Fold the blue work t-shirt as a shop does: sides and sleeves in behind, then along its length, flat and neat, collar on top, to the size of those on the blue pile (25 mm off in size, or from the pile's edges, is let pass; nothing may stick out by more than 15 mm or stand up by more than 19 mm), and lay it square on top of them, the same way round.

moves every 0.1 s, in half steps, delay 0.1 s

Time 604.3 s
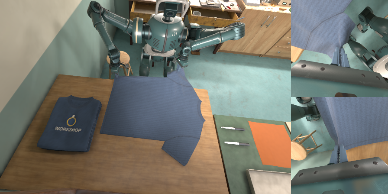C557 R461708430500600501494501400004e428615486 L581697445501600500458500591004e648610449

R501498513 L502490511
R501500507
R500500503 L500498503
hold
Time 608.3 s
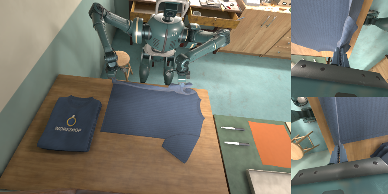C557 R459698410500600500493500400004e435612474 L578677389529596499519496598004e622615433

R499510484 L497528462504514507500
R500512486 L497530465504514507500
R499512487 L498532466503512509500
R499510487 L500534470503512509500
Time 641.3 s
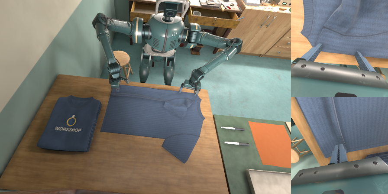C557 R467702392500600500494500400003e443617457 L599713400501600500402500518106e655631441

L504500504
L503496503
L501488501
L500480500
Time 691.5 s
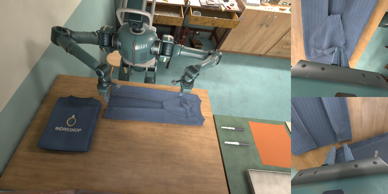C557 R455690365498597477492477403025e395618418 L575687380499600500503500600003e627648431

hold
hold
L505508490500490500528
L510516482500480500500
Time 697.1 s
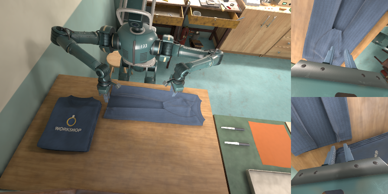C557 R455690365498597477492477403026e395618418 L560682378500600500477500597031e620638419

R500500489501514499500 L453500514499488499500
R502500490503514497500 L449498515499488499500
R502498490502516496500 L441498516500486500500
R499498487502518496500 L437498518500484500500e466466466
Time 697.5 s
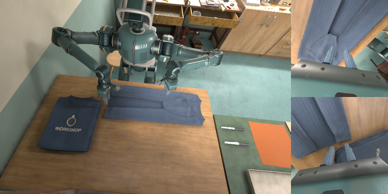C557 R455690363498598479484479404032e397618416 L550682380501600500470501596031e616634414

R499500487503520497500 L433500519500484500500e459462465
R499500487503522497500 L429500520500484500500e452460463
R500500486503522497500 L427502522499482501500e445466461
R500502486504524496500 L427502522499480501500e442470461
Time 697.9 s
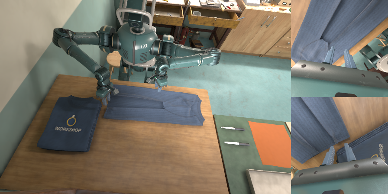C557 R455690360497598481468481407032e399618415 L536682384502600500459501591031e606626406

R500502486503526494500 L424502522500478500500e431466461
R500504486503526494500 L421504521500478500500
R502504487504526496500 L421506521499478499500
R502504487504526496500 L421508521500478500500
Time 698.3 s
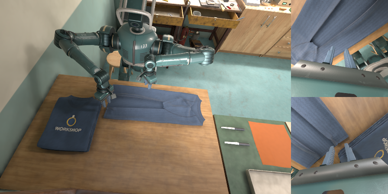C557 R455690357497599484451485414032e401619413 L519682389502600499445502584031e592618398

R499506487503528494500 L424510522499478501500
R498508489503528494500 L426512520497476500500
R499508490504528496500 L427514519499476499500
R499510490504530496500 L429514517500476500500e420482490
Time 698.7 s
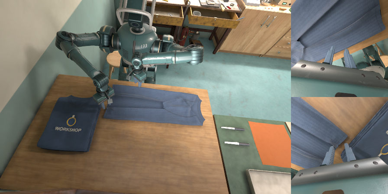C557 R455692354498599488432490428032e403620411 L500685395504600498430504571031e574614392

R499512490503530494500 L432516518499476501500
R500512492503528494500 L434518518499476501500
R499514493504528496500e509502495 L437520515500476500500
R499514493504528496500e509502495 L442520514499476499500
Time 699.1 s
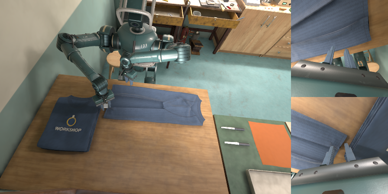C557 R455694352499600491419494442032e404622409 L487688398504600499419504559031e556611390

R499514496504528496500e504504496 L446522512499476499500
R497516497503528494500 L449522512499478501500
R499516496503528494500 L453524511499478501500
R499516496504526496500 L456526508500478500500
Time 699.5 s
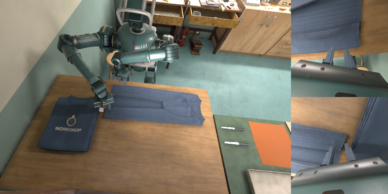C557 R454698351501600495407499464032e406622408 L474693401505600499409505542031e542611391

R499516499504524496500 L460526507500478500500
R497518500503524497500 L463524507499480499500
R497518500503524497500 L467524506499482499500
R497516500502522496500 L472526505500482500500
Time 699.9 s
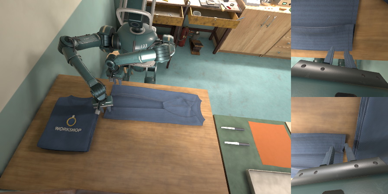C557 R454701350503600497402502480032e406624407 L466698403506600499404506528031e531614392

R499514499502520496500 L476524503499484501500
R499514501503518497500 L477522505499484501500
R499514501503516497500 L479520504499486499500
R499514501503516497500 L483520502499488499500
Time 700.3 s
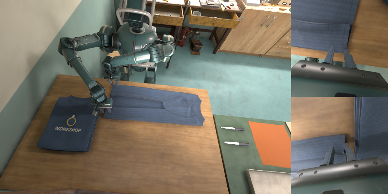C557 R453705351505600499400505497032e405626406 L460704404506600499401506514031e524616394

R499512501503514497500 L486518502500490500500
R499510501501510499500 L490514501500490500500
R497506500501506499500 L494508500
hold
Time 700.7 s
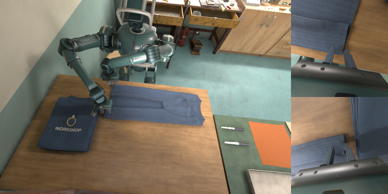C557 R453707351507600500400507506032e405627406 L457707404507600499400507507031e519619395

R500500500
L500500500
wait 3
L500498500
hold
hold
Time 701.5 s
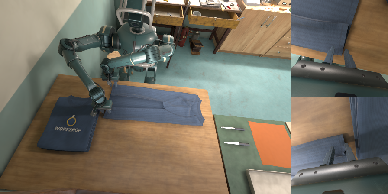C557 R453707351507600500400507507032e405627406 L457707404507600499400507507031e519619395

hold
R500512500497500500500 L499512501
R497522500 L497524503
R497526500 L497526503
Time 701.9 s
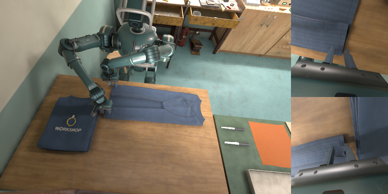C557 R453709351507600499400507507032e405628406 L457709404507600499400507507031e519619395

R497522500 L497520500
R500514500 L499512499
L500506500
hold
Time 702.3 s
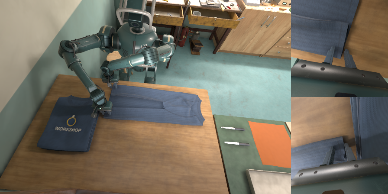C557 R453713351507600499400507507032e404630405 L456713404507600499400507507031e517621394

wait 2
R500502500
R500506500 L500504500
R500508500 L500506500
R500508500 L500506500
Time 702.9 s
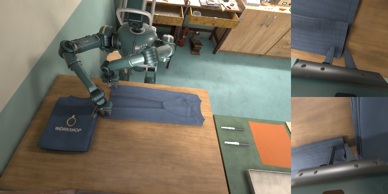C557 R453713351507600499400507507032e404630405 L456713404507600499400507507031e517622394

R500508500 L500506500
R500508500 L500506500
R500508500 L500506500
R500510500
hold
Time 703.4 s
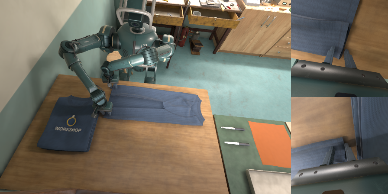C557 R453714351507600498400507507032e405630405 L456714405507600499400507507031e516622394

L501506499501500501500
R500508500
hold
L500506500
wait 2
R500508500500500500490 L500506500500500500495
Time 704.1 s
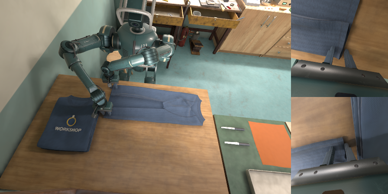C557 R453714351507600498400507507032e405630405 L456714405507600500400507507031e517622394

R500508500500500500490
L500508500
R499508501501500499503
R499510501501500499497 L500506500501500501492
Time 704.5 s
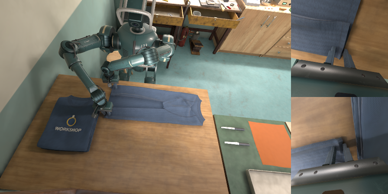C557 R453714351507600498400507507023e405630405 L457714404507600499400507506026e517622394

hold
R499508501501500501496
hold
R497508500501500501493 L499506499499500501495
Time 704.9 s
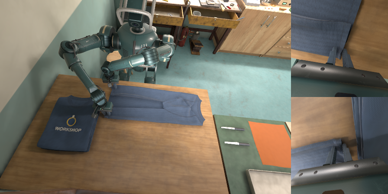C557 R453714351507600498401507507021e405631405 L457714404507600500400507506019e517622394

hold
hold
R497510500
R496510501501500501494 L500506500500502500492
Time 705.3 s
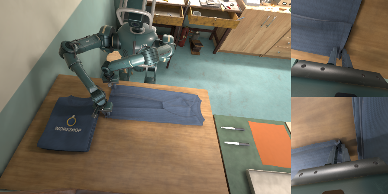C557 R453714351507600499400507507014e405631405 L457714404507600499400507506016e517622394

L500506500500502500492
R496510501
L499508501501500501503
R499502499500500500500 L499500499500500500500
hold
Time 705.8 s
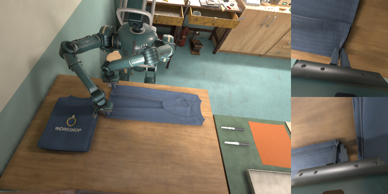C557 R453714351507600499400507507009e405631405 L457713404506600499400506507009e517622394

R499502499500500500505
hold
R500504500500500500497 L500502500
L500502500500500500497
